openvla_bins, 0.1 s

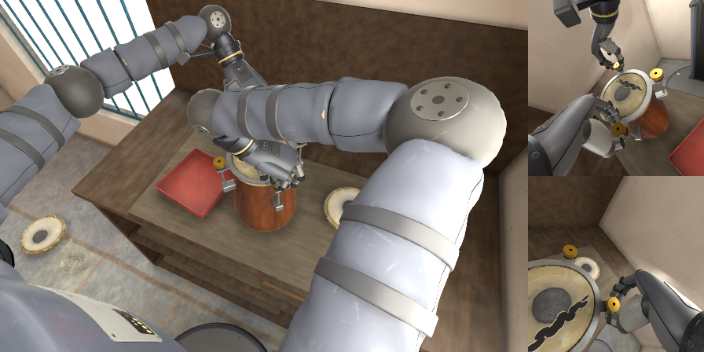R 30 9 606, 4 59 80, 100 4 -8, 24, tips 16 27 124, 23 66 125, 7 65 124, -10 43 56, -22 42 51. L -41 -142 722, 5 60 80, -65 -59 48, 26, tips 15 -26 124, 24 -67 125, 6 -67 125, -10 -40 65, -22 -39 59. Base. Camera 789, -4 -60 -80

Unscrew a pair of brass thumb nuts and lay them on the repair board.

128 128 128 128 128 128 57 128 128 128 128 128 128 128 128 128 128 128 128 128 128 128 128 128 128 128 128 128 69 128 128 128 128 128 128 128 128 128 128 128 128 128 128 128 128 128 128
